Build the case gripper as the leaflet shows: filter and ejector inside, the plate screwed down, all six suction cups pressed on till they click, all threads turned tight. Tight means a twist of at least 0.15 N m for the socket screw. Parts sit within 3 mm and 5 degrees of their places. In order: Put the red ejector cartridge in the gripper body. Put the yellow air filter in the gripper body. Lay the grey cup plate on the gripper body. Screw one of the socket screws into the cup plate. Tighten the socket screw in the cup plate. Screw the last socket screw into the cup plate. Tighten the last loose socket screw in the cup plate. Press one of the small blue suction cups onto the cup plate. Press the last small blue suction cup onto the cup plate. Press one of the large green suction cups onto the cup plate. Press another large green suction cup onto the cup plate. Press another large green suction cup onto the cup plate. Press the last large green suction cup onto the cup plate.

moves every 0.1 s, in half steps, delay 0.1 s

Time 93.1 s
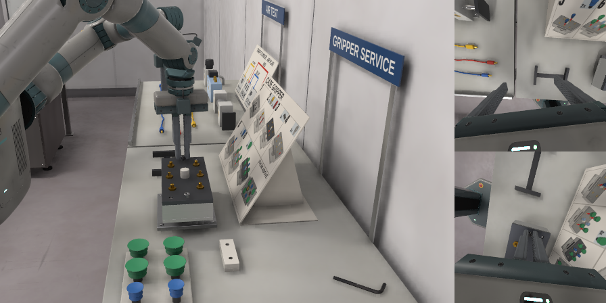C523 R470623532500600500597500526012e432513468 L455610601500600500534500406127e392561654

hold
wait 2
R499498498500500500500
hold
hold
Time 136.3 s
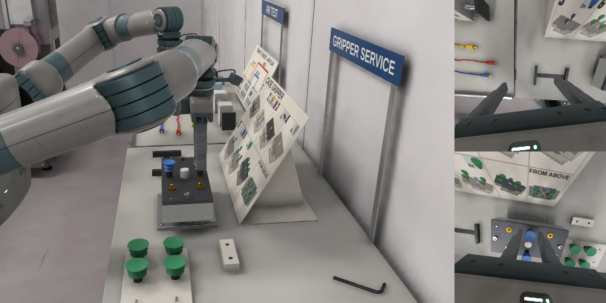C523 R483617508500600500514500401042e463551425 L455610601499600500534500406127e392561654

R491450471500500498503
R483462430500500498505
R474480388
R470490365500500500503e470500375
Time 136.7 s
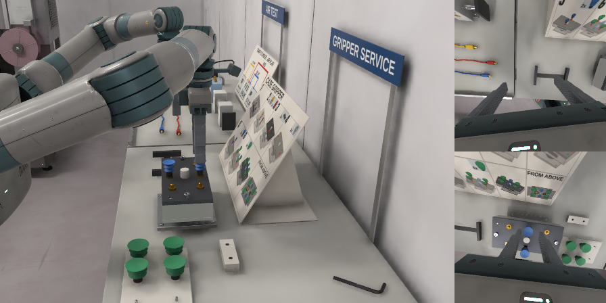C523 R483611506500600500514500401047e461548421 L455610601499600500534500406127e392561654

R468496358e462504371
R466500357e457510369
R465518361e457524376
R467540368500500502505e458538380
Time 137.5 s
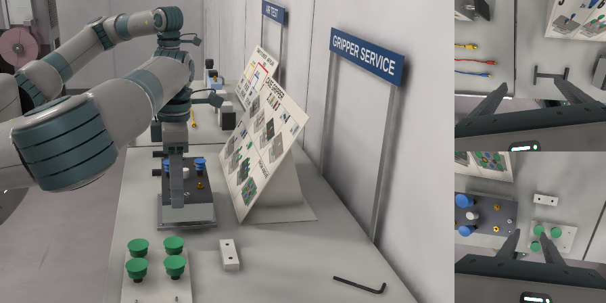C523 R473619462500600500514500401055e449555381 L455610601500600500534500406127e392561654

R490566473
hold
R497514495
hold
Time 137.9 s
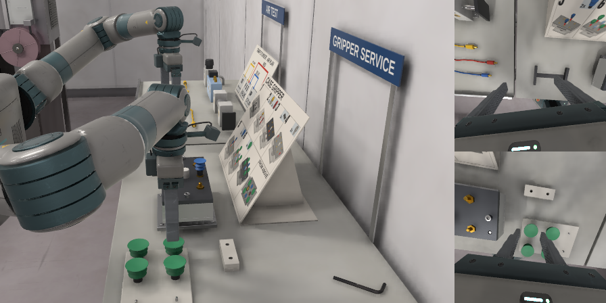C523 R472631456500600500514500401055e447563374 L455610601499600500534500406127e392561654

hold
hold
R500516498
R503534497
R503546497
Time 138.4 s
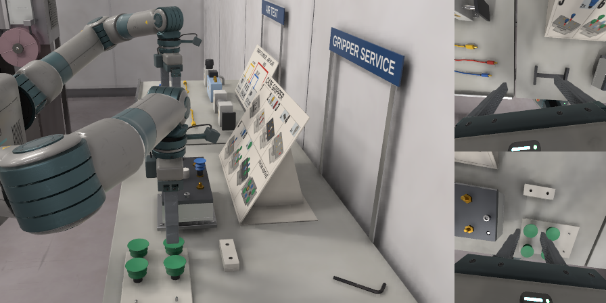C523 R472632455500600500514500401055e447563374 L455610601500600500534500406127e392561654

R501544496
R499528498
hold
R498502500
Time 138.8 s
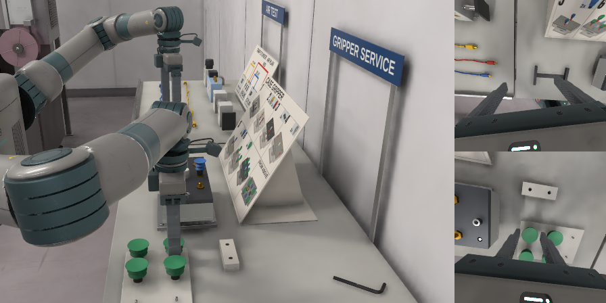C523 R472639455500600500514500401055e448567374 L455610601499600500534500406127e392561654

R498500500
R498500500500500500460
R498500500500500500460
R498498500500500500460
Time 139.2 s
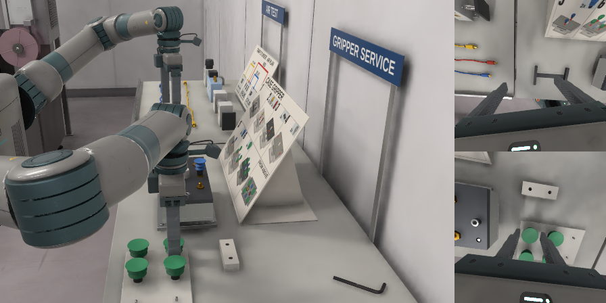C523 R472640455500600500514500401055e448568374 L455610601500600500534500406127e392561654

R499498498500500500490
R499494498500500500490
R499468498500500500490e497482503
R498436500e493464504
R498400500e488446507
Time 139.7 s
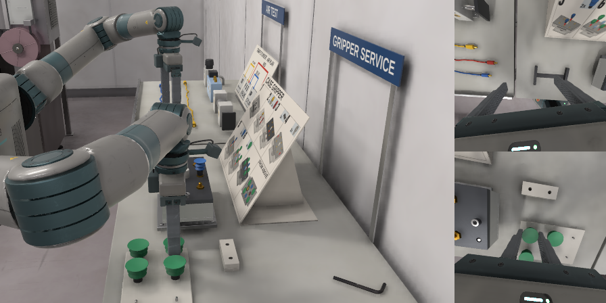C523 R472639455500600500514500401042e448567374 L455610601499600500534500406127e392561654

R498376501e485434511
R498362501
R495360511
R492378539
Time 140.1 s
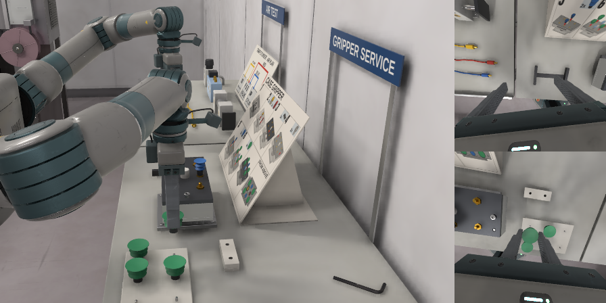C523 R472621455500600500514500401042e445557375 L455610601500600500534500406127e392561654

R487404575e520436575
R485440610e535444600
R482470629e543454616
R479492639e545468623
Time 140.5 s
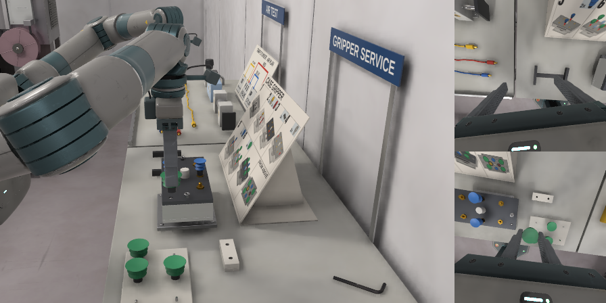C523 R471604465500600500514500401042e447547384 L455610601499600500534501406127e392561654

R481500642e544474627
R481502642e540480630
R479502639e533482632
R479502641e526488634
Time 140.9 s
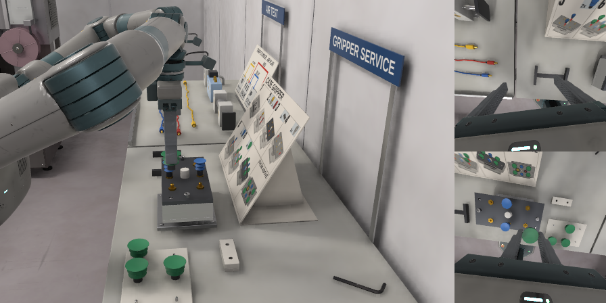C523 R468603488500600499514499401042e454541405 L455610601499600500534500406127e392561654

R479504639e520490635
R482514629
R484528612
R487544575
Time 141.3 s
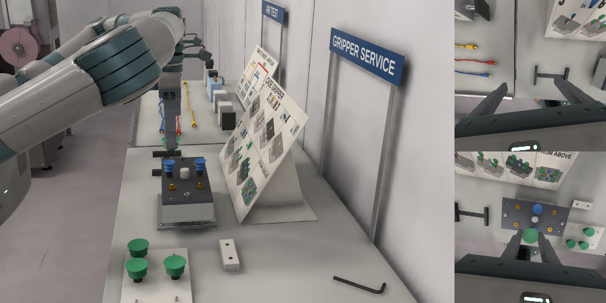C523 R465604511500600499514499401042e458539427 L455610601499600500534500406127e392561654

R492552541
R497540514
R498522501
hold
